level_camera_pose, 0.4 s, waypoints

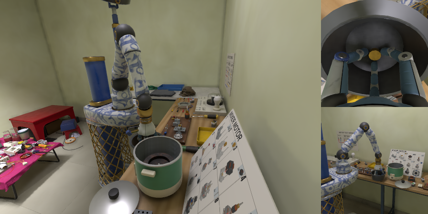R -86 441 630, 0 100 0, 2 0 100, 36, tips 0 -25 146, 22 12 146, -23 13 146. Base. Camera 467, -2 33 94, 100 5 0
R478610407500600500502500600036t500500500i500500500m500500500 B500500500

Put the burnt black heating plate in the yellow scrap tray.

R478588407500600500503500600091t500470501i526516501m474516501
